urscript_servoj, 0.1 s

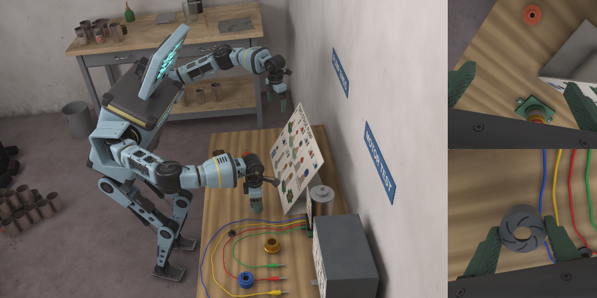R joints 122 33 -96 64 94 -87 15, 645 -281 61, -1 0 -100, 26 -97 0, 53. L joints 140 26 -103 59 -73 96 -106, 639 235 213, 0 0 -100, 66 -75 0, 110. Torso joints 369. Base. Camera 972 -1397 1256, -29 74 -61, 95 27 -12
servoj([2.1299, 0.5777, -1.6842, 1.1090, 1.6430, -1.5102, 0.2652]) # right
rq_move(132) # right
servoj([2.4408, 0.4576, -1.7975, 1.0374, -1.2678, 1.6736, -1.8586]) # left
rq_move(0) # left
set_torso([0.369])
set_base([0.000, 0.000, 0.0000])

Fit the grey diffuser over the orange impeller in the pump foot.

servoj([2.1788, 0.5554, -1.6545, 1.1874, 1.6580, -1.5726, 0.3659]) # right
rq_move(155) # right
